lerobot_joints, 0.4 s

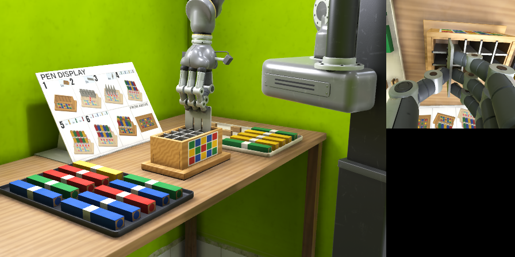R joints 17 30 33 123 -31 37 -91, 484 117 176, -2 8 -100, -37 92 9, 0, tips 0 -13 176, 30 10 178, 0 10 178, -30 9 178. Torso joints 836. Base. Camera -644 863 433, 82 -53 -24, -54 -84 0
{"j1.pos": 16.6, "j2.pos": 30.5, "j3.pos": 32.9, "j4.pos": 123.3, "j5.pos": -30.5, "j6.pos": 37.5, "j7.pos": -91.1, "grip.pos": 0, "thumb_x.pos": 0.0, "thumb_y.pos": -12.6, "thumb_z.pos": 175.8, "index_x.pos": 30.3, "index_y.pos": 10.1, "index_z.pos": 177.9, "middle_x.pos": 0.0, "middle_y.pos": 9.8, "middle_z.pos": 177.8, "ring_x.pos": -30.3, "ring_y.pos": 9.1, "ring_z.pos": 178.3, "t1.pos": 836.3, "forward.pos": 0.0, "left.pos": 0.0, "turn_left.pos": 0.0}

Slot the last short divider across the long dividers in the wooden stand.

{"j1.pos": 13.5, "j2.pos": 34.3, "j3.pos": 29.4, "j4.pos": 123.3, "j5.pos": -32.7, "j6.pos": 32.7, "j7.pos": -87.1, "grip.pos": 0, "thumb_x.pos": 0.0, "thumb_y.pos": -0.3, "thumb_z.pos": 169.8, "index_x.pos": 30.3, "index_y.pos": 3.2, "index_z.pos": 175.2, "middle_x.pos": 0.0, "middle_y.pos": 4.9, "middle_z.pos": 175.5, "ring_x.pos": -30.3, "ring_y.pos": 1.5, "ring_z.pos": 175.3, "t1.pos": 836.4, "forward.pos": 0.0, "left.pos": 0.0, "turn_left.pos": 0.0}
